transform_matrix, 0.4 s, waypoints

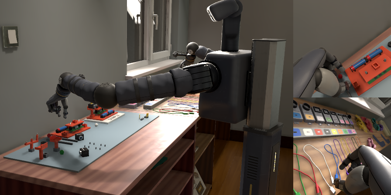R 573 -498 211, -4 -8 -100, 81 -59 1, 13, tips 15 27 124, 15 66 126, 7 44 74, -10 40 66, -22 39 60. L 718 334 118, 4 -23 -97, -100 -8 -2, 12, tips 15 -28 124, 15 -66 125, 7 -43 74, -10 -40 65, -21 -39 60. Base. Camera -587 1343 551, 61 -77 -21, -78 -62 2
right matrix: 0.585 0.810 -0.042 0.573 0.806 -0.587 -0.079 -0.498 -0.088 0.012 -0.996 0.211; gripper: 0.013; thumb: 0.015 0.027 0.124; index: 0.015 0.066 0.126; middle: 0.007 0.044 0.074; ring: -0.010 0.040 0.066; little: -0.022 0.039 0.060
left matrix: 0.069 -0.997 0.041 0.718 -0.970 -0.077 -0.229 0.334 0.232 -0.024 -0.973 0.118; gripper: 0.012; thumb: 0.015 -0.028 0.124; index: 0.015 -0.066 0.125; middle: 0.007 -0.043 0.074; ring: -0.010 -0.040 0.065; little: -0.021 -0.039 0.060
base: 0.000 0.000 0.000

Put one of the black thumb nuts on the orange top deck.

right matrix: 0.585 0.810 -0.042 0.572 0.806 -0.587 -0.079 -0.498 -0.089 0.013 -0.996 0.211; gripper: 0.012; middle: 0.006 0.044 0.074; little: -0.021 0.039 0.060
left matrix: -0.158 -0.987 0.018 0.697 -0.984 0.159 0.085 0.449 -0.087 -0.004 -0.996 0.057; thumb: 0.015 -0.027 0.124; ring: -0.010 -0.040 0.066; little: -0.021 -0.040 0.060
